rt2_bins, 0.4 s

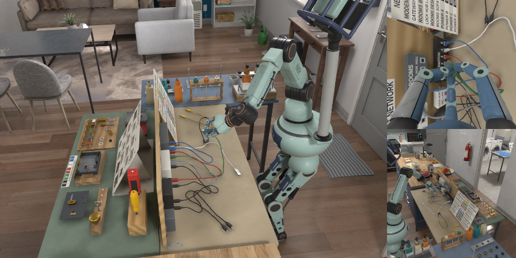R 513 237 1087, 56 -51 -65, -47 44 -76, 6, tips 0 -5 145, 13 6 146, -13 6 146. Base. Camera 707 1479 1965, -8 -82 -57, -99 11 -2

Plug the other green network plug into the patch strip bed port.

0 182 149 134 125 128 225 255 128 128 128 128 128 127 128 128 128 128 128 128
